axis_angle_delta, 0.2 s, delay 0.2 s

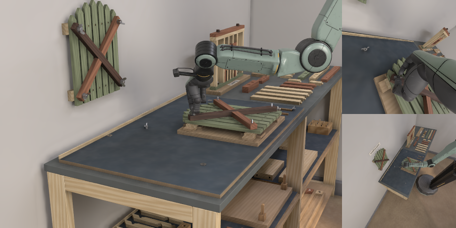R 617 135 83, 0 0 -100, 55 -84 0, 5, tips 23 39 129, 24 74 130, 8 52 89, -13 48 79. Base. Camera -33 1626 580, 43 -86 -29, -90 -44 -2

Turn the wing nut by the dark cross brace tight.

position: 0.1 -0.2 0.7; rotation: 0.01 -0.01 1.00 33.4; gripper: 0.5; thumb: 0.0 0.0 0.0; index: 0.0 -0.1 0.0; middle: 0.0 0.1 0.0; ring: 0.0 0.0 -0.1
base: 0.0 0.0 0.0
